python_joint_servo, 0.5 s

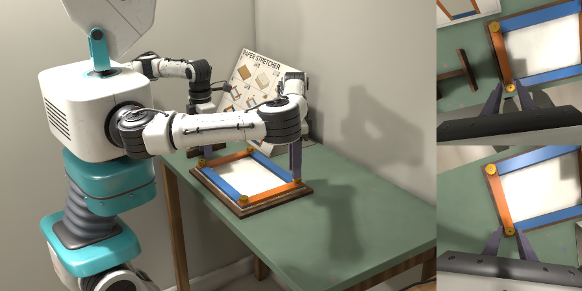R joints 99 48 -100 94 -84 86 -103, 493 -257 77, 0 0 -100, 52 85 0, 38. L joints 84 18 -80 109 87 -99 78, 368 19 82, 0 0 -100, -21 -98 0, 38. Torso joints 338. Base. Camera -365 -1206 771, 49 76 -43, 82 -56 -7
right.servo_j([1.729, 0.834, -1.747, 1.644, -1.466, 1.508, -1.797])
right.gripper.move(0.038)
left.servo_j([1.464, 0.306, -1.401, 1.899, 1.515, -1.733, 1.368])
left.gripper.move(0.038)
torso.move(0.338)
base.move(0.000, 0.000, 0.000)

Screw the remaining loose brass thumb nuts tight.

right.servo_j([1.669, 0.820, -1.725, 1.605, -1.505, 1.489, -2.670])
left.servo_j([1.401, 0.312, -1.395, 1.960, 1.463, -1.746, 2.423])
torso.move(0.337)
